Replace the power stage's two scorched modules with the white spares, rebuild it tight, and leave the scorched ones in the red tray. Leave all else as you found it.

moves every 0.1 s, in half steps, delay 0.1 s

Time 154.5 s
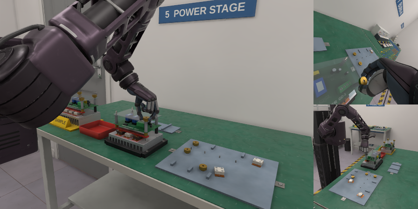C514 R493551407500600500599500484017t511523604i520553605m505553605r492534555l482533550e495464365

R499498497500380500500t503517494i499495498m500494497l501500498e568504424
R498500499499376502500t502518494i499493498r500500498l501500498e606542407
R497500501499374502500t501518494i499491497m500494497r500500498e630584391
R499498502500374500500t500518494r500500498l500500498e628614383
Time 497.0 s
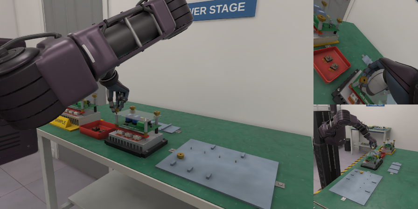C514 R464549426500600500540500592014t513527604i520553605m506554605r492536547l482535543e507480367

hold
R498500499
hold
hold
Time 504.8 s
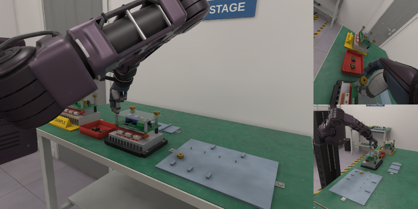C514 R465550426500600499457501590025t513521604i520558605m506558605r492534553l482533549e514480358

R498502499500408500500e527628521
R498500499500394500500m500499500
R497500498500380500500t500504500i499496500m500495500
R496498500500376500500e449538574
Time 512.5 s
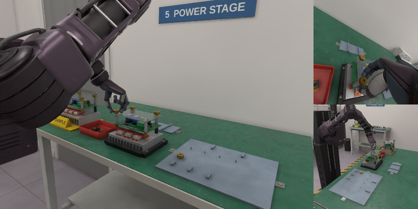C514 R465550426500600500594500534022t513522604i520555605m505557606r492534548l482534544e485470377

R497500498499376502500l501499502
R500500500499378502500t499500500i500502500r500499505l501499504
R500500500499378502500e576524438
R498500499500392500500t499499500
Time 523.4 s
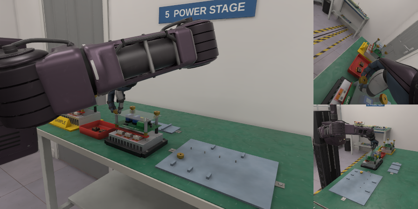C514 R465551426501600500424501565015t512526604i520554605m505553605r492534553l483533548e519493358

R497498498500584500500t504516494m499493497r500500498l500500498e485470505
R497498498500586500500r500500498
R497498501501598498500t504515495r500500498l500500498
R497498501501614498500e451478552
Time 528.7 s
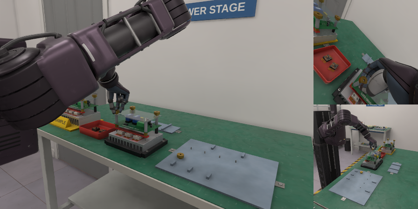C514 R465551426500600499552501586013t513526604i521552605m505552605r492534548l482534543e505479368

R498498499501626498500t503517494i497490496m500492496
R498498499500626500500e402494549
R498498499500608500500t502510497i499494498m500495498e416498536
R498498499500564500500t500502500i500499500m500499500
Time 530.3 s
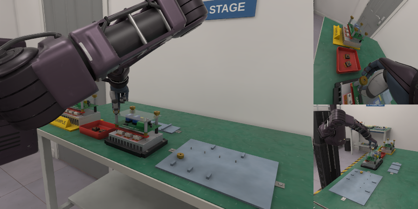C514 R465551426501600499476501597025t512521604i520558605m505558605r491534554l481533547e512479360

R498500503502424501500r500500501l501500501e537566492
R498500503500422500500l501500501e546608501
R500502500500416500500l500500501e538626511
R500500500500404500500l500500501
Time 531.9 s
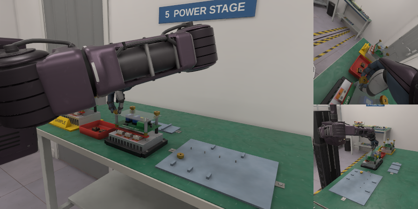C514 R465551426501600499426501567013t511526604i520552605m504552605r492534551l482534546e520497360

R497498498500586500500i498490497r500500498l500500498e476436497
R497498498500586500500e486478508
R497498501500590500500
R499498502502602501500t505517494r500501498l500501499
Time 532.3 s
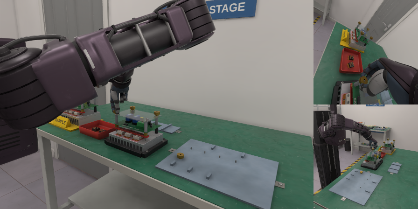C514 R464551426500600499474501597013t510527604i520552605m504552605r492534549l482534544e516485358

R497498501500616500500e444472555
R497498501500622500500e408440564
R497498501501624498500t505516495i498490497m501492497r500501499e378418565
R498498499501624498500t506515495i498491497l500500499e357416557
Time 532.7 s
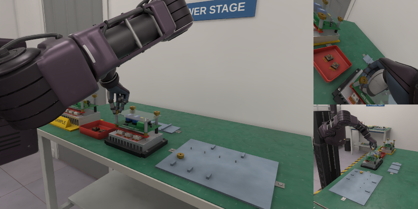C514 R465551426500600499548501588013t510526604i520552605m504552605r492535548l482535543e506480368

R498498499501626498500m500493497r500501499
R498498499500624500500t507514496i499493498e400490548
R497500501500614500500t507513496m499494497e409500539
R497498501500574500500t507512497
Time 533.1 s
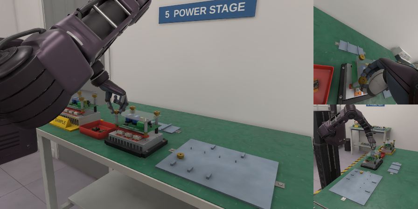C514 R465551426500600500594500533013t510526604i520552605m505552605r492536547l482535542e483471378

R497498501500532500500t508512497i498494498m500495498
hold
R497498501
Rt509511497i499495498m500495498
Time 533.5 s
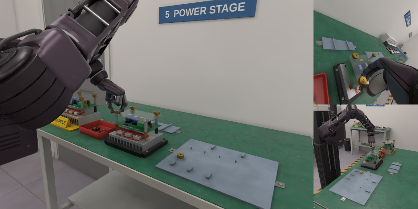C514 R465551426500600500600500500014t509525604i520552605m505552605r492536547l482535542e476471381

Rt504505499i500497499m500498499e494494499
R497500501500502500500t500499500i500499500m499500500
R498500499500474500500t500497500i500502500m500502500e520500493
R498500499499430502500t500496500i500504500m500504500e567510481
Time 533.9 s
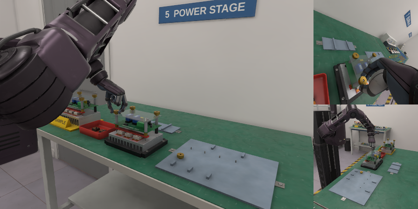C514 R465551426500600500600500500015t509525604i520552605m505553605r492536547l482535542e475470381

R498500499499394502500t500496500i500504500m500504500
R498498499502380501500t500497500e580490452
R497500498500378500500t502498500i500502500m500502500r500500502l501499502e589500444
R497500498500378500500t504502500i500499500m500499500r500498507l500499504e616540441
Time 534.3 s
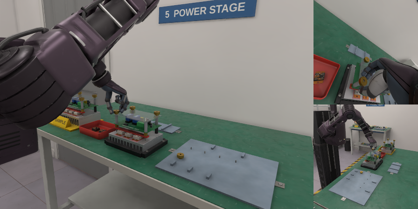C514 R464551426500600500576500564024t509520604i520557605m505557605r492536547l482535542e488470376

R500500500500378500500t503506500i500495500m500495500r500498508l501498507
R503500499502380501500t502505500
R500498500502406501500t501504500i500496500m500496500
R497498501502448501500t501503499i499497499m500498499
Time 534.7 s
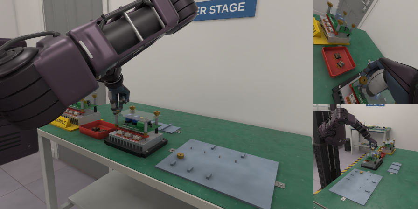C514 R465551426500600500505500600017t513524604i520554606m505554606r492534555l482532549e508477364

R496498500500482500500t500511497i499494498m500495498r500501498l500501499
Rt501518494i498490497m500492496r500500497l500500498
Rt501519493i498491497m500492496
Rt500513496i499493498m500493497r500500498l501500498
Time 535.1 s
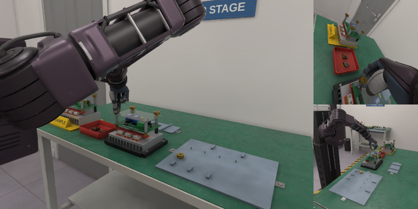C514 R464551426500600500491500600014t514526604i520553605m505553605r492534553l482533548e511478360

Rt499512496r500500498l501500498
R497498501500508500500r500500498
R498498499500534500500r500500498l500500498
R498500499500562500500t499513496r500500498
R497500501500574500500e459486538
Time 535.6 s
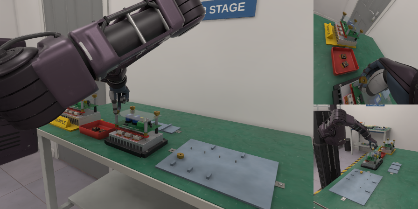C514 R465551426500600500499500600014t513526604i520552605m505553605r492534550l483533546e511478361

R498498499500574500500t501514496m500492497r500501498l500501499
R500498500500570500500t503513496l500501499
R501498498498568499500t505513496m499491497l500501499e447486538
R501498498498568499500t507515495i498494498m499490496r499501499l500501499e433470535
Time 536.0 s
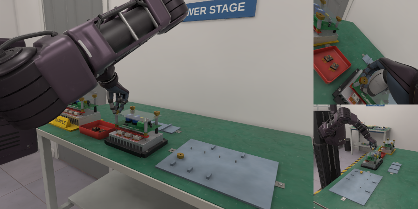C514 R464551426500600500547500588013t508527604i521551605m506554605r492534548l482534544e503476369

R499498497500568500500t508516495i498493498e420460529
R499500497501568498500m500490496e419462527
R501498498501564498500r500501499
R501498498500550500500t508514495m500491496e471508522
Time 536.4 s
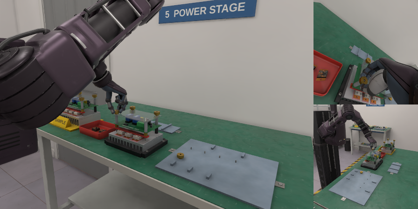C514 R464551426500600500581500559013t509527604i521551605m505553605r491535547l482535543e489470375

R499498497500534500500t508513496i498494498
R499498497500524500500t508512496i498495498m499493497e497516512
R499498497500522500500t508511497
R499500497500522500500e483500509
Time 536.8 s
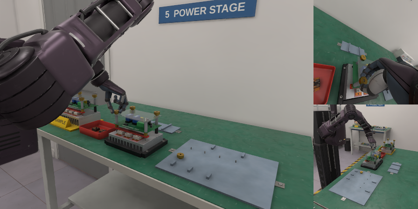C514 R464551426500600500594500535013t510526604i521551605m505553605r492536547l482535543e485472378

R499498497500522500500
R499498497500522500500t508513496i498494498m500493497e474490505
R499498497500522500500t508514496i498493498m500492497
R499498497500520500500t508515495e475492504
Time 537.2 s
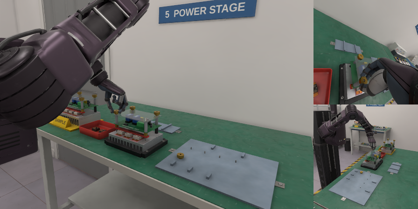C514 R464551426500600500598500521013t511526604i521551605m505553605r492536547l482535543e481472380

R499500497500494500500e505502499
hold
hold
hold
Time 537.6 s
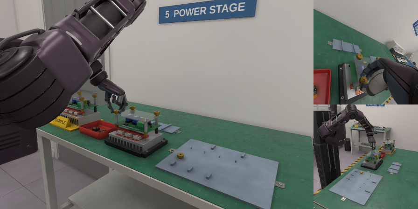C514 R464551426500600500598500518013t512527604i521551605m505553605r492536547l482535543e481471380

hold
Rt504509497i498495498m500495498
Rt501501500i500499500m500499500
R498498499t500498500i500502500m500502500
Rt500497500i500504500m500504500
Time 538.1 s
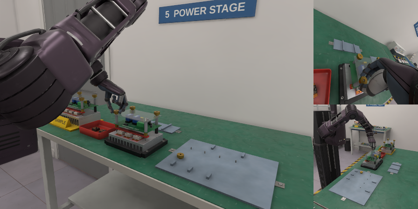C514 R464551426500600500598500520015t512525604i521552606m505553605r492536547l482535543e481471380

Rt501494500i500508500m500507500r500499501l500500501
R498500499t501494500i499508500r500498503l500499503
Rt501496500i499505500m500503500r500499505
Ri499501500l500499504
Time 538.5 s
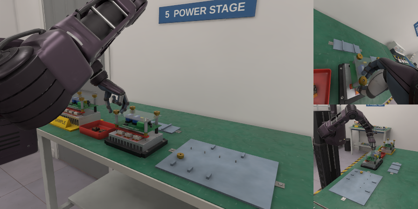C514 R464551426500600500598500520028t512519604i521560606m505560605r492534549l482534545e481471380

R498492499r500500502
R498476499500498500500r500500502l501499503e497482489
R508464495500494500500e504472477
R525466485500486500500r500500502e521466464
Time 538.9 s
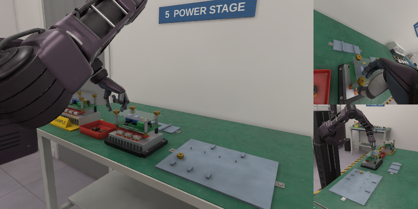C514 R464548426500600500598500521029t513518604i520560606m505560605r492534553l482533549e481470379

R550476471500474500500r500500502l500500501e536460447
R576486459500462500500e560460426
R592492450500452500500
R603496444500442500500
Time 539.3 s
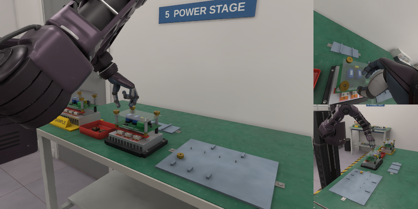C514 R475544420500600500592500539029t513518604i520560606m505560605r492534555l482533550e487463369

R605502441500438500500e633528374
R605510441500434500500e644568359
R599524442500434500500e636604353
R594544447501434498500e615628352
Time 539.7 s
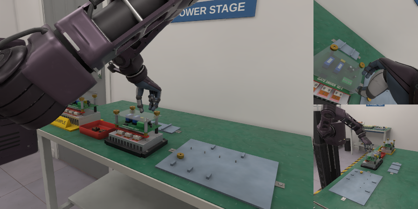C514 R493544411499600500572500570029t513518604i520560606m505560605r492534555l482533550e512467346

R586564453501436498500e583638368
R576576459499440497500e553632387
R567578465499446497500e530608406
R555572470499454497500e513580435
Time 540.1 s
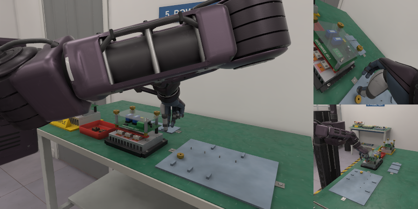C514 R511555401499600500535500594029t513518604i520560606m505560605r492534555l482533550e530492320

R545560475501464498500e505558452
R535546481500474500500e501538470
R524530486500482500500e500522481
R511516493
